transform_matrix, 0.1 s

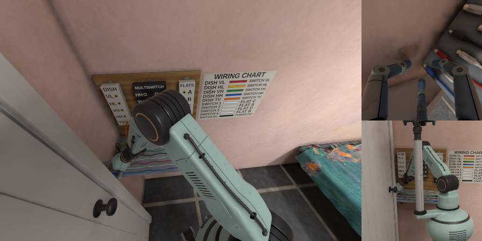R 474 392 889, 22 66 -72, -20 -69 -69, 49, tips 0 -33 147, 28 16 146, -28 16 146. Base. Head -25 43. Camera 47 175 1544, 66 -31 -69, -42 -91 0
matrix: 0.955 -0.202 0.219 0.474 -0.297 -0.693 0.656 0.392 0.019 -0.692 -0.722 0.889; gripper: 0.049; thumb: 0.000 -0.033 0.147; index: 0.028 0.016 0.146; middle: -0.028 0.016 0.146
base: 0.000 0.000 0.000
head: -0.434 0.759

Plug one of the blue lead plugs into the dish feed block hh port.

matrix: 0.957 -0.193 0.216 0.473 -0.289 -0.690 0.664 0.394 0.021 -0.698 -0.716 0.885; gripper: 0.043; thumb: 0.000 -0.027 0.147; index: 0.023 0.013 0.147; middle: -0.023 0.013 0.146
base: 0.000 0.000 -0.001
